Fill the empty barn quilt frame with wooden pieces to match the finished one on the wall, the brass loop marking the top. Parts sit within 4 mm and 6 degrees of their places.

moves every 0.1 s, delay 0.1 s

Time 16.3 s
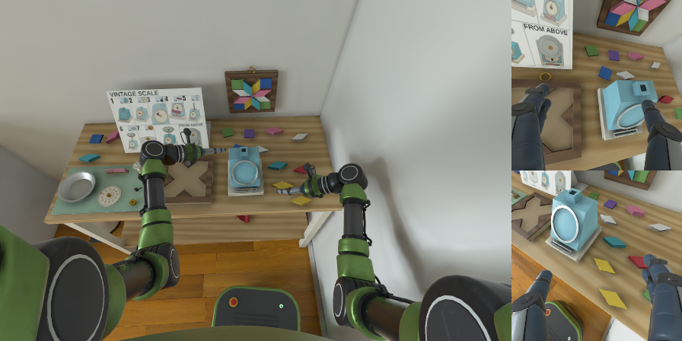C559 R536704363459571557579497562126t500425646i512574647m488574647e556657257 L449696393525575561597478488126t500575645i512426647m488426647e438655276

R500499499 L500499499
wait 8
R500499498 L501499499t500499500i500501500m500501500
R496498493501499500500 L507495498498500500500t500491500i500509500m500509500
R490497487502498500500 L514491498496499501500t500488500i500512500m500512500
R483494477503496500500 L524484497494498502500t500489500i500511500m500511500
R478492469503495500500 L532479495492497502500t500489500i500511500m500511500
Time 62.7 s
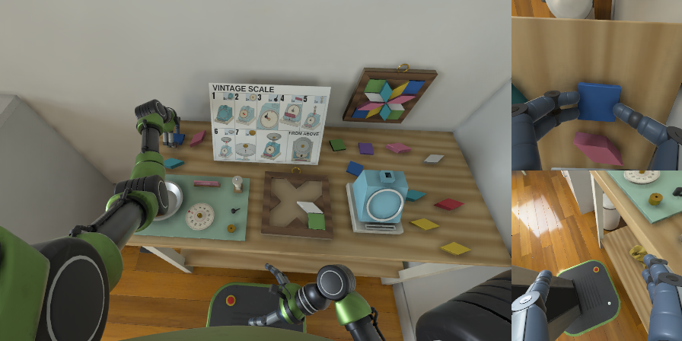C559 R503695266438575523537502593126t500425646i512574647m488574647e574639189 L415704414501600500512500599042t500529629i512471631m488471631e430635313

Lt500492497i500507498
Lm500507498
L500495498
L502488496501501501500t500491496i500508497
L505482491504502501500
L510479484509505502500t500490496i500509497m500508497
L515477475514508503500
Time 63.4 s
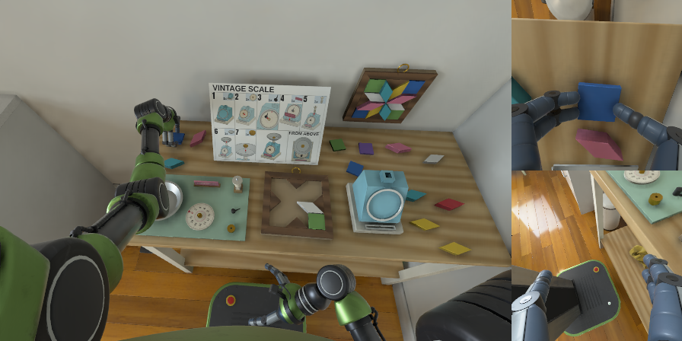C559 R503695266438575523537502593126t500425646i512574647m488574647e574639189 L415702414500600501513499599041t500529629i512471631m488471631e431637311

L520474466517511504500
L524471460519513505500
L528469455520515505500
L531468451519516505500
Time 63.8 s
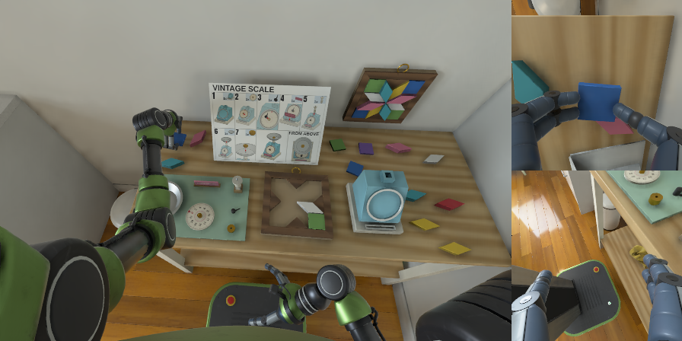C559 R503695266438575523537502593126t500425646i512574647m488574647e574639189 L420694406497598517523484596041t500529629i512471631m488471631e435648294

L533467447518518506500
L536467444514520506500
L538469441510522507500
L541474439506523506500
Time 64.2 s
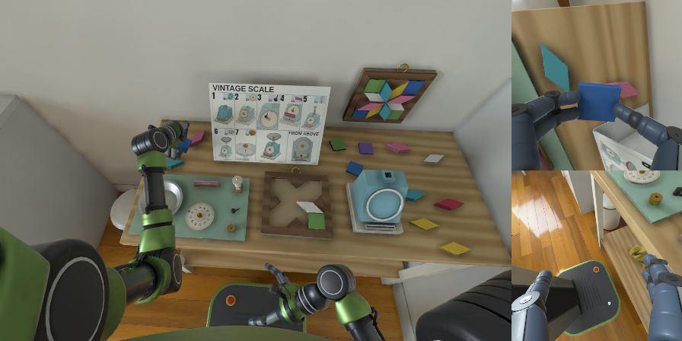C559 R503695266438575523537502593126t500425646i512574647m488574647e574639190 L430684391497593537541468585041t500529629i512471631m488471631e440656272

L543480438502523506500
L546487439499524505500
L548493440498524505500
L552497443498525505500
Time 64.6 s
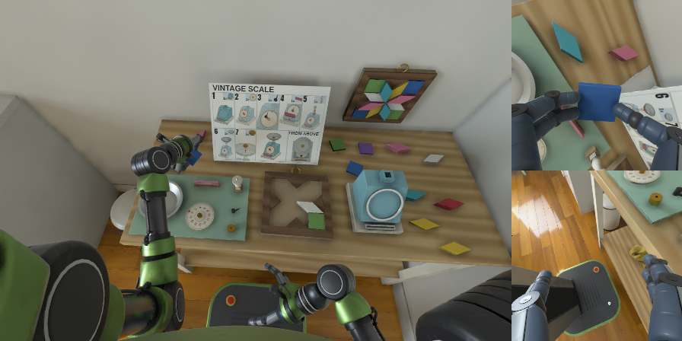C559 R503695266438575523537502593126t500425646i512574647m488574647e574639190 L443677372500591542562467571041t500529629i512471631m488471631e443659255

L555498446498525504500
L558498449499526503500
L559497451499526502500
L561498453498526501500
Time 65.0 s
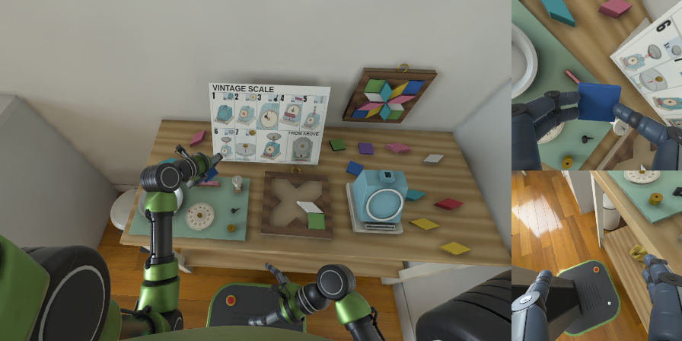C559 R503695266438575523537502593126t500425646i512574647m488574647e574639190 L459676355506592540580472552041t500529629i512471631m488471631e444658242

L563501457498525501500
L565508461496525502500
L566516465493525503500
L566523470489524505500
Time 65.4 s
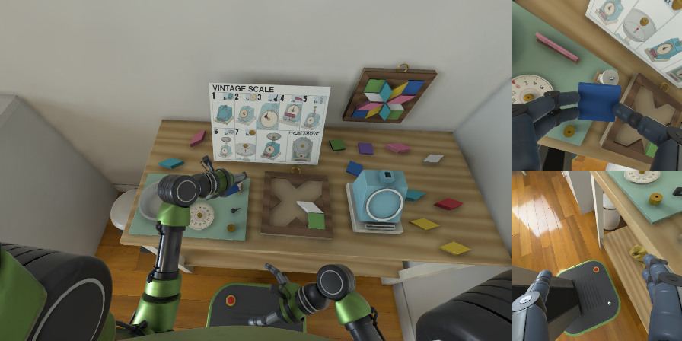C559 R503695266438575523537502593126t500425646i512574647m488574647e574639190 L479676341514592536592475530041t500529629i512471631m488471631e440657236

L564528474486522507500
L561531478485520508500
L558532480484518510500
L552530482485516510500
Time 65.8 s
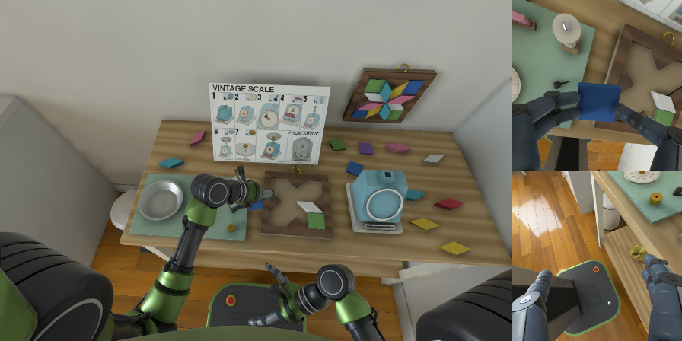C559 R503695266438575523537502593126t500425646i512574647m488574647e574639190 L499684332514597521598484509041t500529629i512471631m488471631e439658244

L545526484486514510500
L534522487489511508500
L523519491492507506500
L513515495
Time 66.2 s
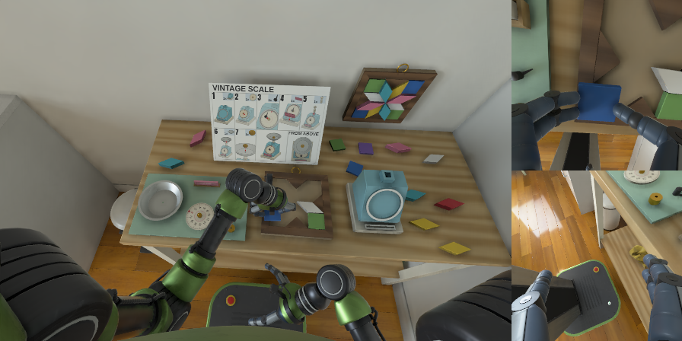C559 R503695266438575523537502593126t500425646i512574647m488574647e574639190 L513693326505600504600495495041t500529629i512471631m488471631e445658255

hold
L502504499499501500500
hold
hold
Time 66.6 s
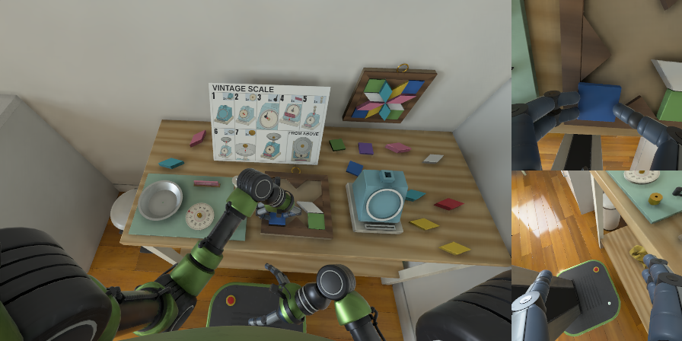C559 R503695266438575523537502593126t500425646i512574647m488574647e574639190 L516697325502600501600498492041t500529629i512471631m488471631e447658258

hold
L499501498
L499502498
L499504498
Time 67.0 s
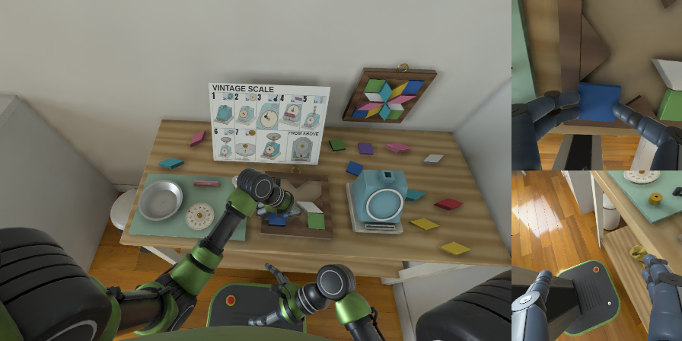C559 R503695266438575523537502593126t500425646i512574647m488574647e574639190 L516697325502600500600498491041t500529629i512471631m488471631e447658258

L500505498
L500506499
L500507499
L500506500
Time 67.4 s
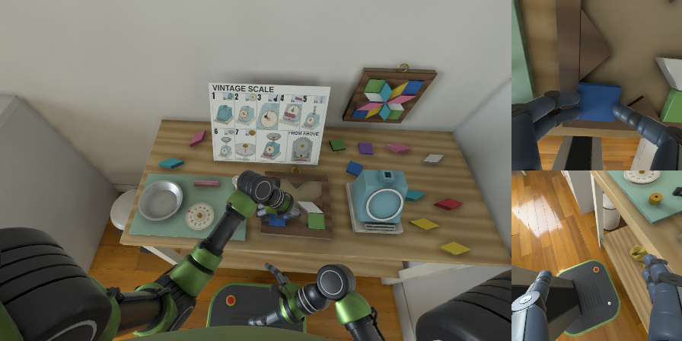C559 R503695266438575523537502593126t500425646i512574647m488574647e574639190 L516699324502600500600498491041t500529629i512471631m488471631e447658258

hold
L499502500
hold
hold
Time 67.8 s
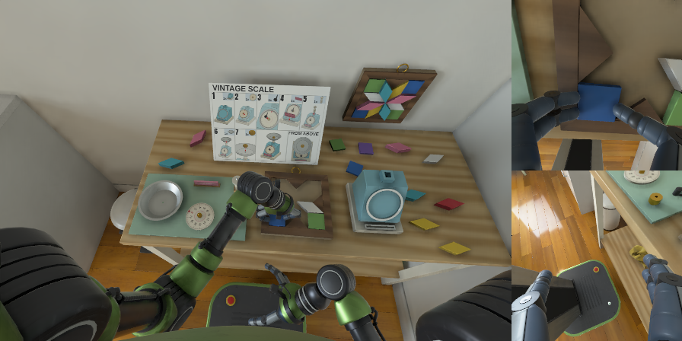C559 R503695266438575523537502593126t500425646i512574647m488574647e574639190 L516700324502600500600498491041t500529629i512471631m488471631e447658258

L500500499
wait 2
L500499500
L499498500t500492497i500507498m500506498
Lt500497499i500502499m500502499
Lt500501500i500499500m500499500
L500499499t500502500i500498500m500498500
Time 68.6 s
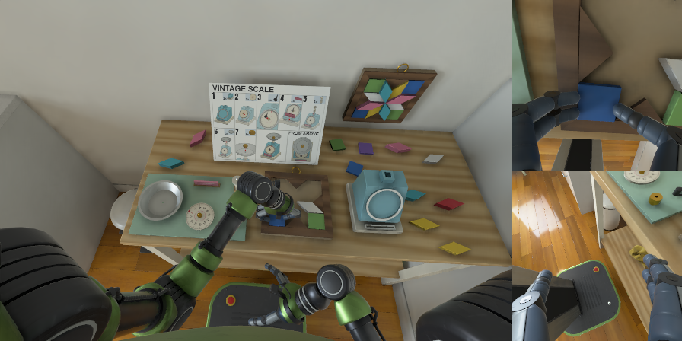C559 R503695266438575523537502593126t500425646i512574647m488574647e574639190 L516700324502600500600498491041t500529629i512471631m488471631e447658258

L500499499t500503500i500497500m500497500
hold
hold
Lt500501501
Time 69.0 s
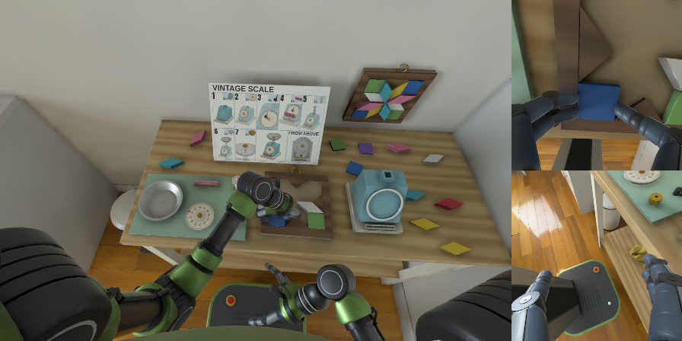C559 R503695266438575523537502593126t500425646i512574647m488574647e574639190 L516700324502600500600498491047t500532629i512468631m488468631e447658258

Lt500501501
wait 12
R501500508500503499500t500504500i500496500m500496500 L498493500501500500500
R502499517500507499500t500512500i500488500m500488500 L497486501
R503497530500511499500 L491481502504499497500
R505495540500515499500t500511499i500490499m500490499 L485481505508497495500
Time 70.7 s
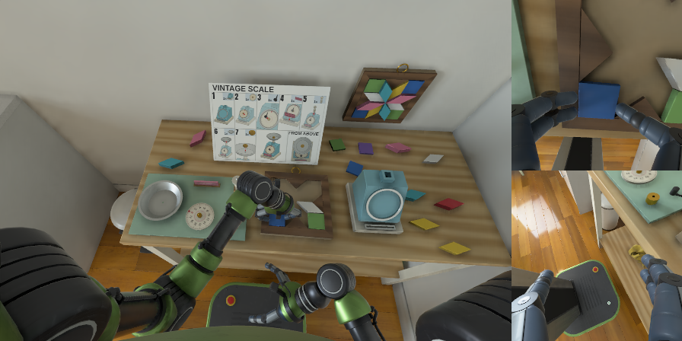C559 R503695268439575525540502592122t500430646i512569647m488569647e572639190 L516698324502600501600498491048t500533630i512468631m488468631e447658257

R509493550499519498500t500511499i500490499m500490499 L476481507512495492500
R514492556499523498500t500511500i500489500m500489500 L469479510514494490500
R519491558498525498500t500512500i500488500m500488500 L461475513516492489500
R523491557497526499500t500513498i500487498m500487498 L454472516515490490500
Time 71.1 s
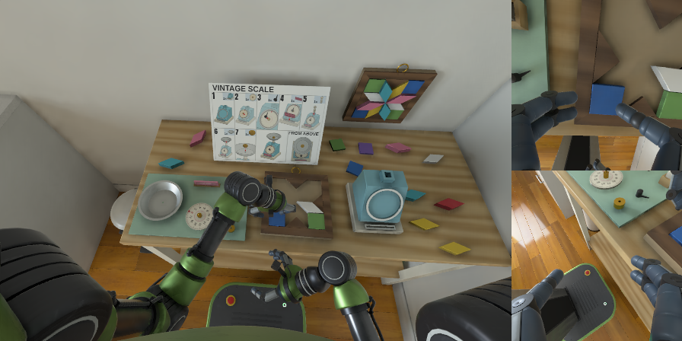C559 R506693282446576535556502583093t500444645i512555646m488555646e564643194 L510692327509599511600492495048t500533630i512468631m488468631e442659251

R527491554496526499500t500512494i500488494m500488494 L448469518513488493500
R531492551495526499500t500513488i500487488m500487488 L446468520510488496500
R534493548494526500500t500512486i500488486m500488486 L447469520507488499500
R537494545494526500500t500511490i500489490m500489490 L450471519506489500500
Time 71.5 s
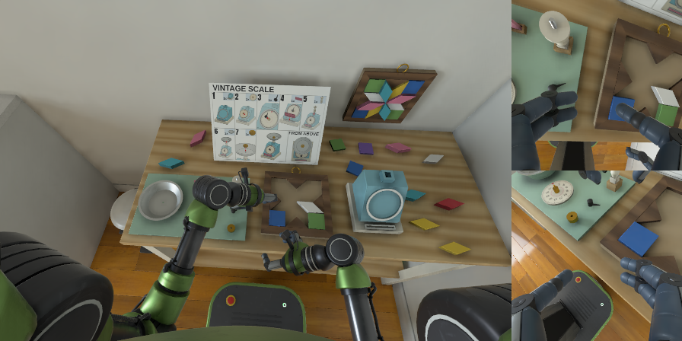C559 R514691300458579545576504565061t500460640i512538641m488538641e556648200 L496683333516595526598482504048t500533630i512468631m488468631e439658241

R539495542494526500500t500510495i500491495m500491495 L456475516504490500500
R541496540494526501500t500504498i500498499m500498499 L462480514504492500500
R543496537494526501500t500504499i500497499m500497499 L470485511504494500500
R544496533494526502500t500507497i500495498m500495498 L478490508503496500500
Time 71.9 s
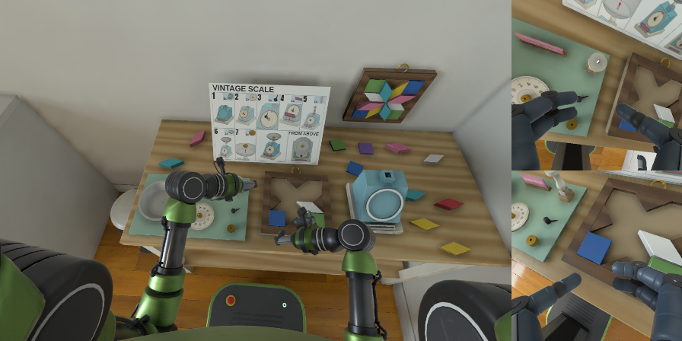C559 R526689314470582549591509541038t500472630i512527631m488527631e550651208 L481675339514593533597480514048t500533630i512468631m488468631e441657239

R545494529493525503500t500514493i500489496m500489496 L487494504
R545493524492525504500t500503499i500498499m500498499 L493497502501499500500
R544491518491524505500t500496502i500502501m500502501
R542490513491524506500
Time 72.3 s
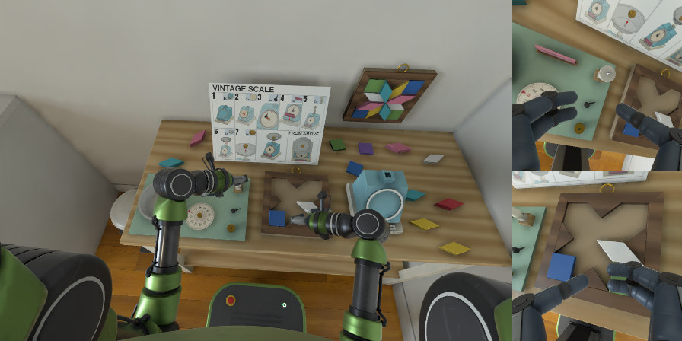C559 R541688323481585549598514514021t500482625i512520628m488520628e546654216 L476672341513592536597480517048t500533630i512468631m488468631e442658239

R541487506490523507500
R540483500490522509500t500498501i500501501m500501501
R541479493490522509500
R543476489491523508500
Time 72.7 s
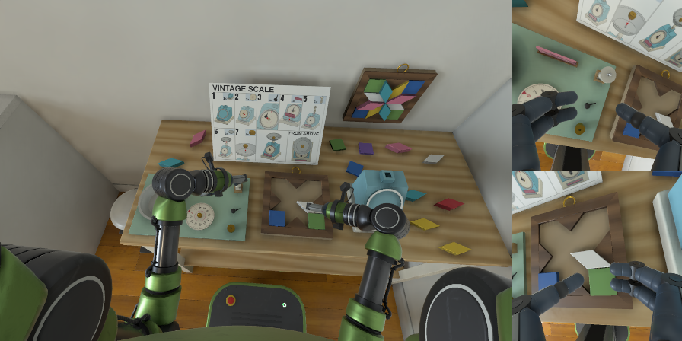C559 R554684326486589544597522487032t500475629i512524630m488524630e544656222 L475672341513592536597480517048t500533630i512468631m488468631e442658239

R549475486493524505500
R554476485495525502500
R560480485497526498500
R565485486498525494500
